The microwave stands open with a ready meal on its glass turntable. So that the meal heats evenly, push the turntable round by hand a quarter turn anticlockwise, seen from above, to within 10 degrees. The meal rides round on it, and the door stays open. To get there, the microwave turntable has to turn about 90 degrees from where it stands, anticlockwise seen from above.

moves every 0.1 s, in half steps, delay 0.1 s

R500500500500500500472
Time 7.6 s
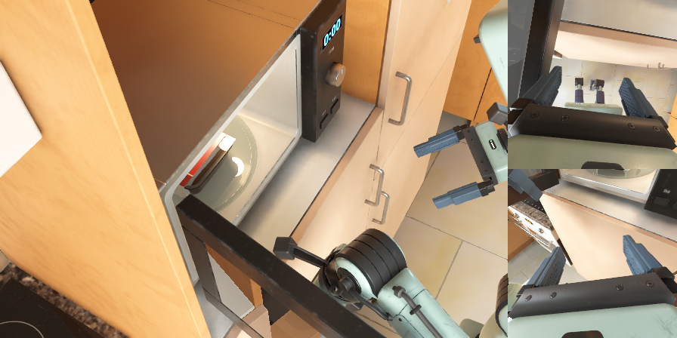C553 R559703396410542491485489598094e668706359 L507707345473592528558493581094e566682275

R486500497
R466498495502500498460
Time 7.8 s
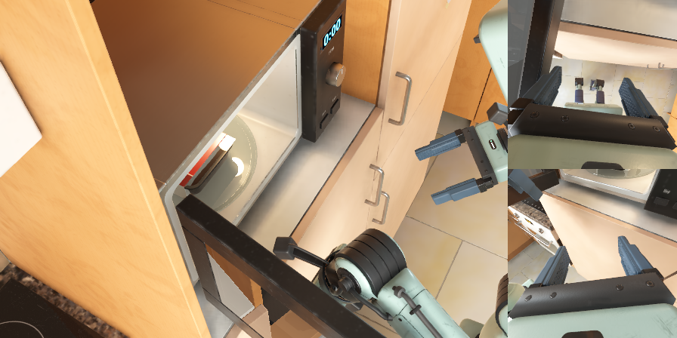C553 R558703396410542491485489598067e668706359 L507707345473592528558493581094e566682275

R435496488505502495472
R403492484508504493471
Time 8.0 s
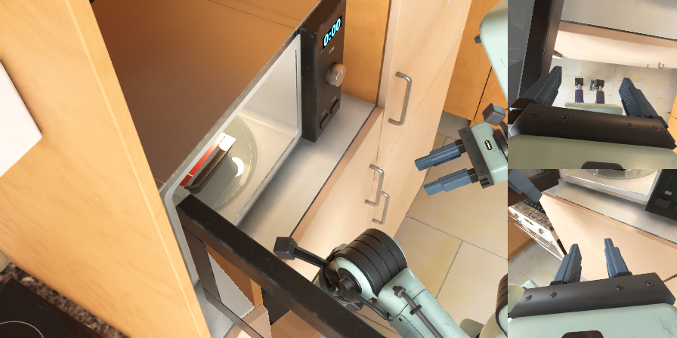C553 R554703395410543492486488598038e665703360 L507707345473592528558493581094e566682275

R382490479510504492500
R370488477512504492490
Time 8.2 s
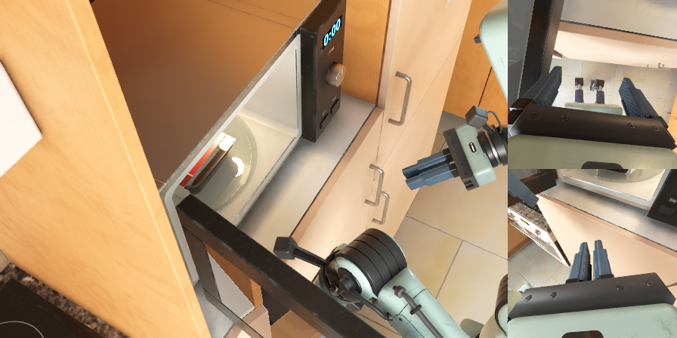C553 R548703394411545494486487598010e663701360 L507707345473592528558493581094e566682275

R366486474512504492500
R366486474511504494500
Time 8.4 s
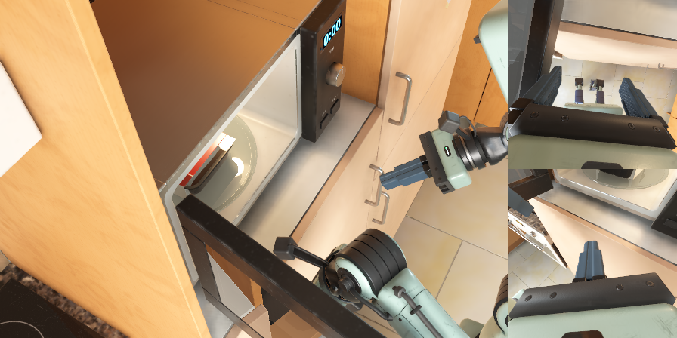C553 R537702392412547496487484598000e655695361 L507707345473592528558493581094e566682275

R367486472509504494500
R366486474509504494500
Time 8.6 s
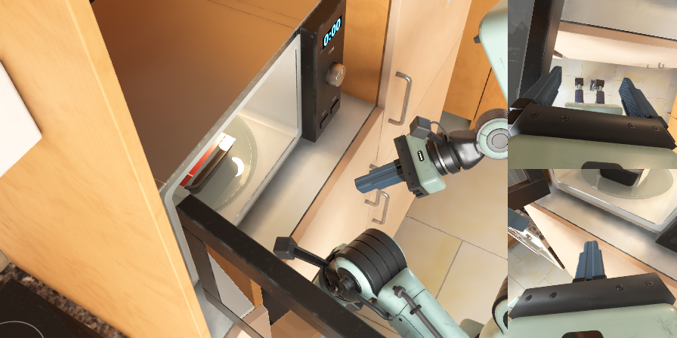C553 R527701390413549499488481597000e647690362 L507707345473592528558493581094e566682275

R366486474511504494500e383460523
R366488476512504492500
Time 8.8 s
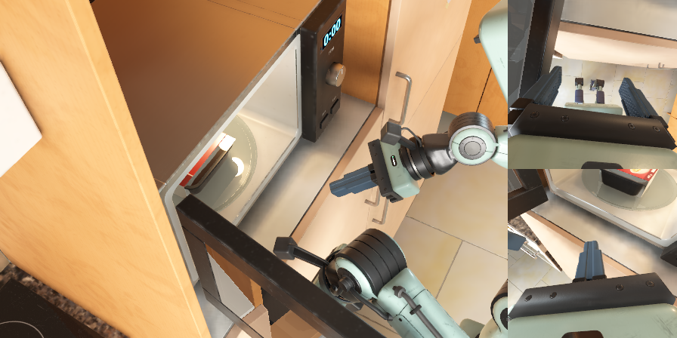C553 R513699388414552502488478597000e633684364 L507707345473592528558493581094e566682275

R372488477511504494500
R382490479509504494500
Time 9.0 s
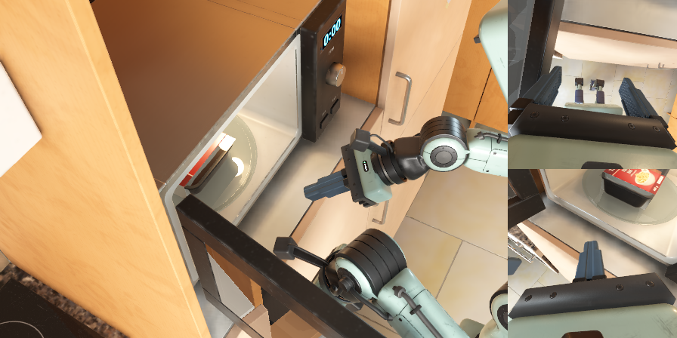C553 R505699386416553504489475596000e628683365 L507707345473592528558493581094e566682275

R393490484509504496500
R404490488507504495500
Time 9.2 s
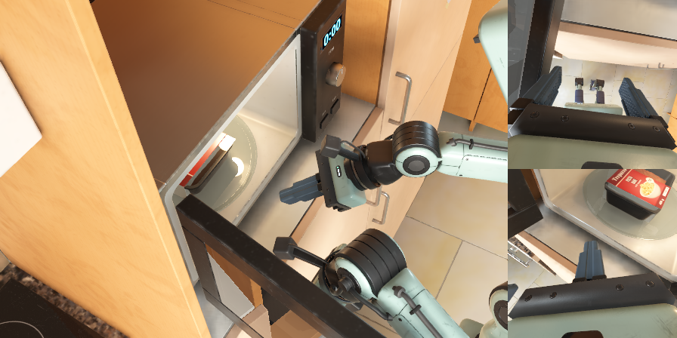C553 R493698384417555506489473596000e615681368 L507707345473592528558493581094e566681275

R414490492507504497500
R422490494507502497500
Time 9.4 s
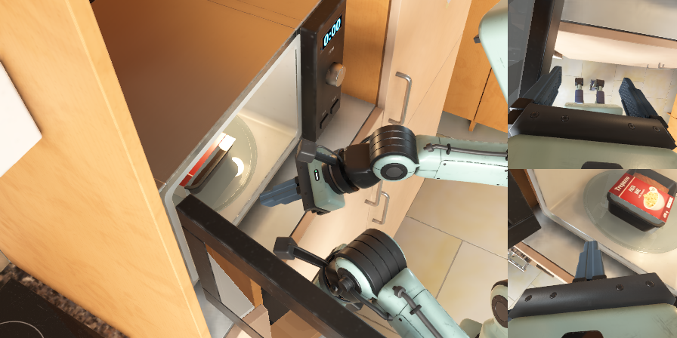C553 R488697383418556508490471595000e611681369 L507707345473592528558493581094e566681275

R419492495507502495500e405506464
R409496495507502495500
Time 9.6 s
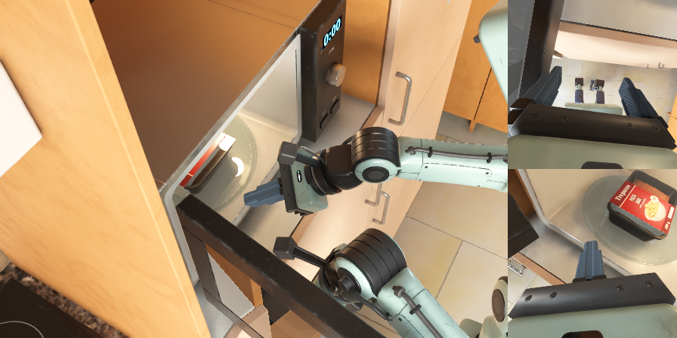C553 R480696383418557510490469595000e600681368 L507707345473592528558493581094e566681275

R405504496508502493500
R416508501
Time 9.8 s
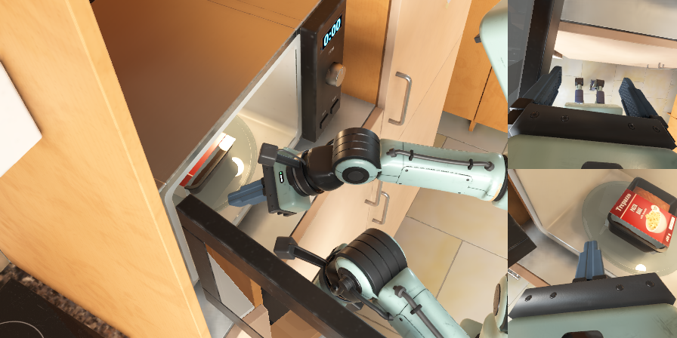C553 R475695383419557511491468594000e596682366 L507707345473592528558493581094e566681275

R440510504505502497500
hold
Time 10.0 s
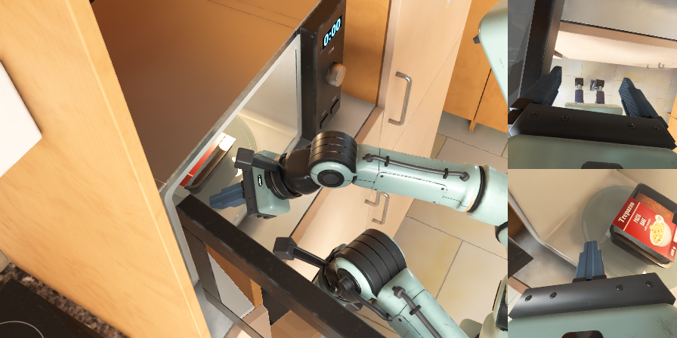C553 R468696383420559513490467594000e587684362 L507707345473592528558493581094e566681275

R487502501
R496500501500500500500
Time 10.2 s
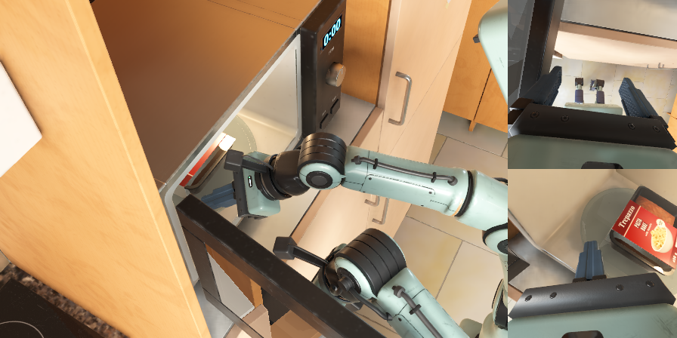C553 R465697383420559514491466594000e582685361 L507707345473592528558493581094e566681275

hold
hold
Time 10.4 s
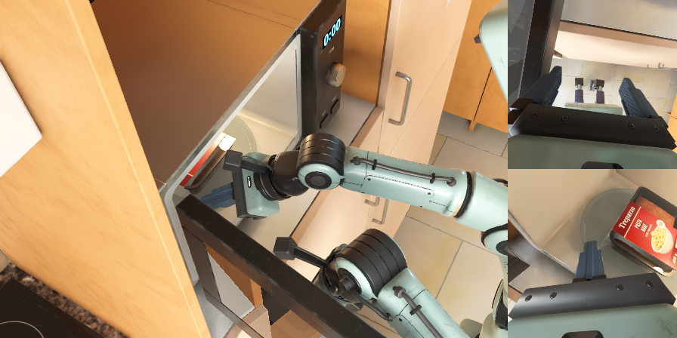C553 R465697383420559514491466594000e582685361 L507707345473592528558493581094e566681275

hold
R498500500
R484506499
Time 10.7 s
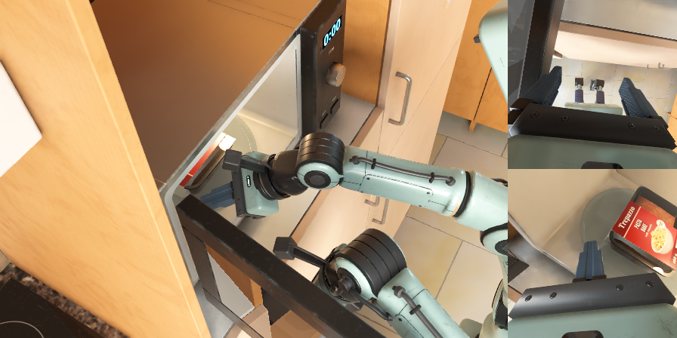C553 R465697383420559513491466594000e582685361 L507707345473592528558493581094e566681275

R465512499
R441512500500498500500
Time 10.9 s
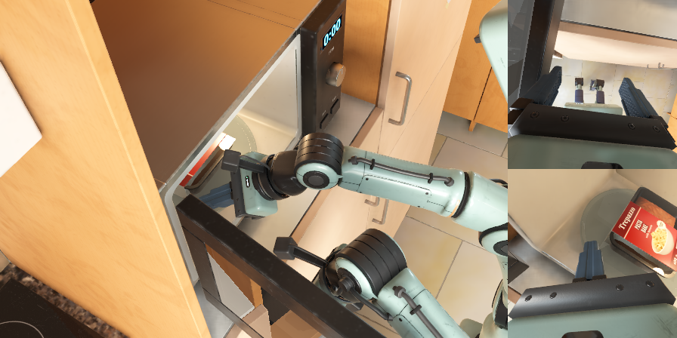C553 R463697383420559514491466594000e579686360 L507707345473592528558493581094e566681275

R424506503
R421504506
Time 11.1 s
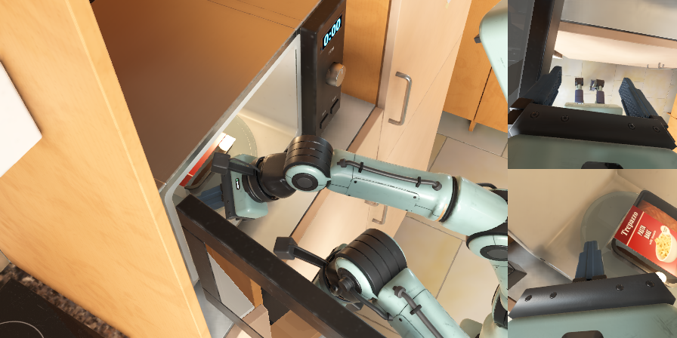C553 R459698383420559513490466593000e577687360 L507707345473592528558493581094e566681275

R429506506
R450514504
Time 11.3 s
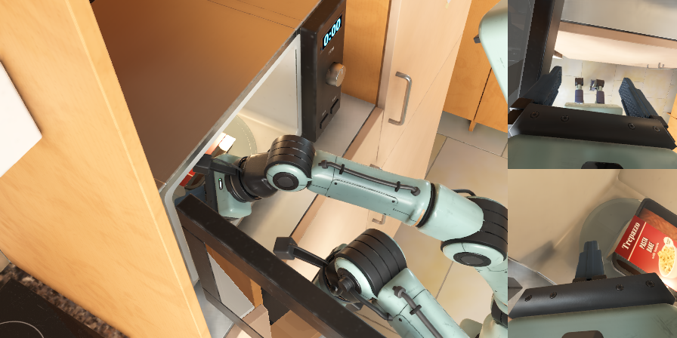C553 R453698384420559513490466593000e569691360 L507707345473592528558493581094e566681275

R471520502
hold
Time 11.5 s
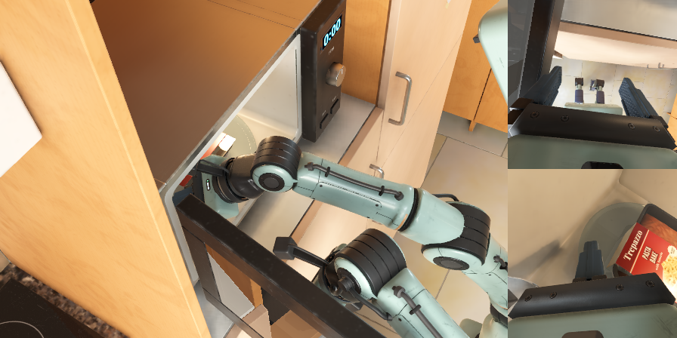C553 R449699384420559513490466593000e563695361 L507707345473592528558493581094e566681275

R496508501
R508500502
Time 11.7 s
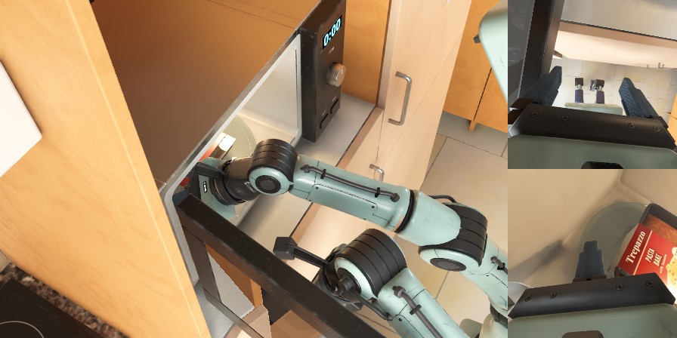C553 R448701384420559513490466593000e562696361 L507707345473592528558493581094e566681275

R522500503500504500500
R543500509500508500500
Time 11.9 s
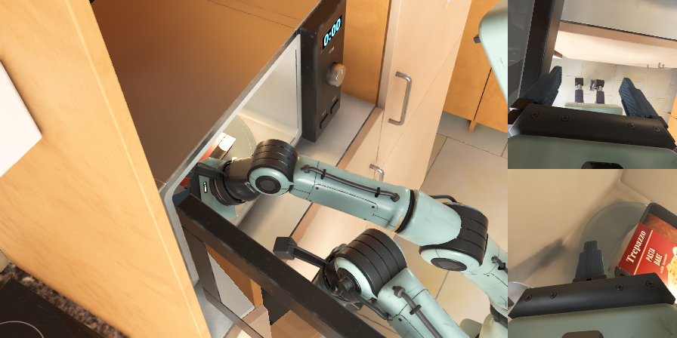C553 R448701384420559513490466594000e562696361 L507707345473592528558493581094e566681275

R563502513500514500500
R574502526500516500500
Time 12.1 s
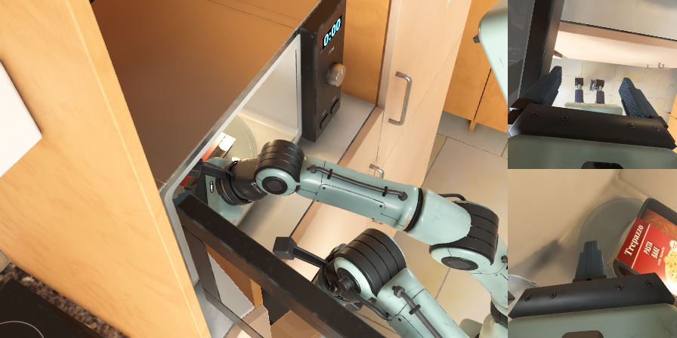C553 R452701385420559515492466594000e565693360 L507707345473592528558493581094e566681275

R581504535500518500500
R580504547500520500500
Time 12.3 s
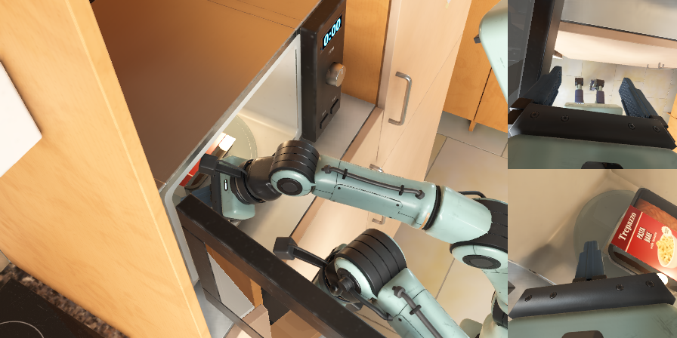C553 R459701387421559519498466594000e575688358 L507707345473592528558493581094e566681275

R576504557500520500500
R570502568500520498500
